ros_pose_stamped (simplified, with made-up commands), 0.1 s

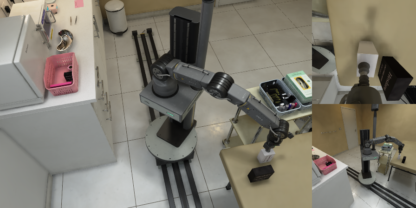R 68 649 813, 5 5 -100, 45 89 6, 0. Base. Camera 831 522 1999, -48 -37 -80, -56 83 -5
pose: {position: {x: 0.0683, y: 0.6487, z: 0.8129}, orientation: {x: 0.234, y: 0.972, z: 0.028, w: 0.019}}
gripper: {position: 0.0000}
base: {forward: 0.0000, left: 0.0000, turn_left: 0.000}

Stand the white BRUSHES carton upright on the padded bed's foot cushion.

pose: {position: {x: 0.0694, y: 0.6489, z: 0.8093}, orientation: {x: 0.234, y: 0.971, z: 0.030, w: 0.019}}
base: {forward: -0.0001, left: -0.0001, turn_left: 0.000}
